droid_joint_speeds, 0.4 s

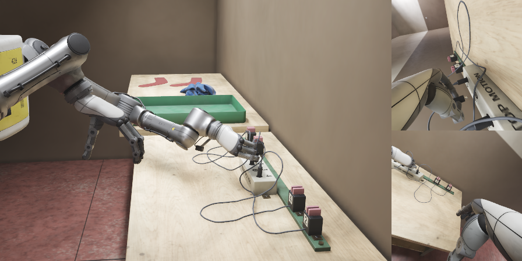R joints 54 72 -32 129 -116 91 -118, 510 -235 249, 0 0 -100, 100 0 0, 104, tips 9 -10 133, 25 112 135, 7 113 135, -11 113 131. L joints 41 38 -48 82 9 -23 -24, 847 213 99, 87 26 -42, -30 95 -2, 2, tips 18 -38 122, 19 -63 124, 7 -49 68, -11 -47 60. Torso joints 690. Base. Camera 832 -1175 599, -13 95 -29, 99 13 0

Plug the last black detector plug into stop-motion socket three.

[0.00, 0.00, 0.00, 0.00, 0.00, 0.00, 0.00, 0.00, 0.000, 0.000, 0.000, 0.000, 0.000, 0.000, 0.000, 0.000, 0.000, 0.000, 0.000, 0.000, -0.01, -0.01, -0.01, -0.03, 0.01, 0.03, 0.00, 1.00, 0.001, 0.003, 0.001, 0.000, -0.002, 0.001, 0.000, 0.000, 0.000, 0.000, 0.000, 0.000, 0.000, 0.000, 0.000, 0.000]
